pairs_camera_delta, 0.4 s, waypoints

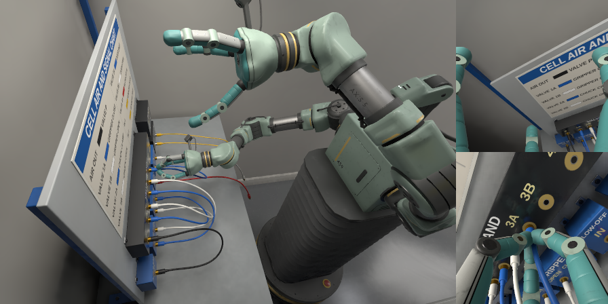R -240 57 829, -98 18 -10, 5 65 76, 1, tips 0 -6 145, 7 2 146, -11 5 146. L -70 -128 376, -97 22 -7, -21 -73 65, 142, tips 0 82 147, 71 -41 147, -71 -41 147. Base. Camera 1732, 8 -67 -74

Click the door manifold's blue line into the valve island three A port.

R: position x=-2 y=+1 z=+0 rotation rx=-0.2 ry=-0.3 rz=+0.2 grip=+27 thumb thumb_x=+0 thumb_y=-16 thumb_z=+2 index index_x=+11 index_y=+9 index_z=+1 middle middle_x=-7 middle_y=+5 middle_z=+1 | L: position x=+0 y=+0 z=-1 rotation rx=+0.0 ry=-0.1 rz=+0.1
